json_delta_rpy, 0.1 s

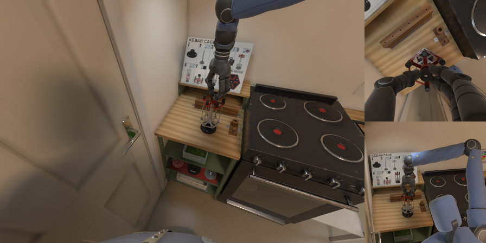R 743 -68 254, -2 -1 -100, -77 -64 2, 18, tips 0 -21 176, 15 17 178, -15 20 178. Base. Camera 136 7 656, 69 10 -71, 15 -99 0

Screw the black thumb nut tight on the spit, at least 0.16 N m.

{"arm": {"position": {"x": 0.1, "y": -0.6, "z": 0.0}, "rotation": {"roll": -0.2, "pitch": 0.1, "yaw": -10.4}, "grip": 0.02}}
